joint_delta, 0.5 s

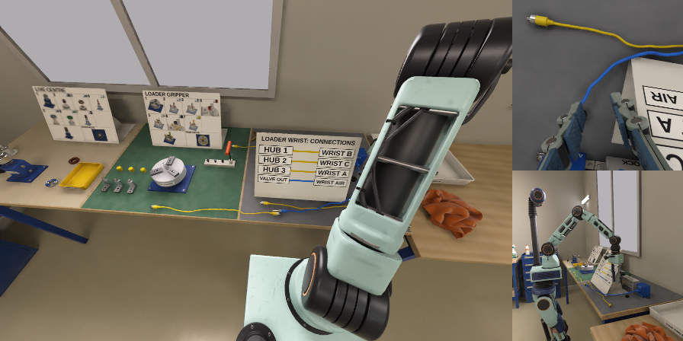R joints 18 38 -21 97 17 48 -71, 464 -289 978, 0 -1 -100, -42 91 -1, 36. Torso joints 430. Base. Camera -5 141 1560, 62 5 -79, 8 -100 0

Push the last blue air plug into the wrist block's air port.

R450375552722440391389500
